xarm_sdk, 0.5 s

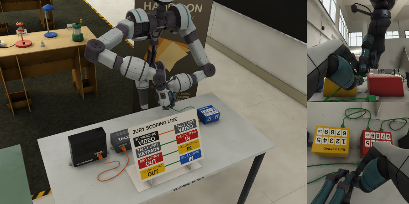R 549 -204 109, -36 38 -85, 81 -33 -49, 1, tips 23 42 153, 24 72 155, 9 55 81. L 539 -179 97, 78 -47 -42, -57 -26 -78, 9, tips 21 -42 153, 30 -72 155, 5 -70 154. Base. Camera 1856 -1100 1268, -70 42 -58, 48 88 6
right.set_servo_cartesian([549.3, -204.1, 108.7, -150.2, -11.1, 61.8])
right.set_gripper_position(7)
right.move_thumb(22.6, 42.0, 152.7)
right.move_index(24.1, 71.8, 154.9)
right.move_middle(9.0, 54.8, 81.1)
left.set_servo_cartesian([539.2, -179.3, 96.7, -118.3, -28.2, -106.6])
left.set_gripper_position(61)
left.move_thumb(21.3, -41.7, 153.1)
left.move_index(29.7, -71.6, 155.2)
left.move_middle(5.4, -69.8, 154.2)
base.move(0.0, 0.0, 0.0)

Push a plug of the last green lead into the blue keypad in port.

right.set_servo_cartesian([550.6, -206.3, 112.5, -150.5, -11.2, 61.8])
right.set_gripper_position(17)
right.move_thumb(23.0, 41.5, 152.7)
right.move_index(24.1, 72.9, 154.9)
right.move_middle(9.0, 54.9, 81.2)
left.set_servo_cartesian([539.3, -179.2, 96.4, -118.2, -28.2, -106.6])
left.set_gripper_position(0)
left.move_thumb(23.6, -65.5, 144.2)
left.move_index(29.1, -53.7, 148.2)
left.move_middle(6.6, -62.7, 150.6)
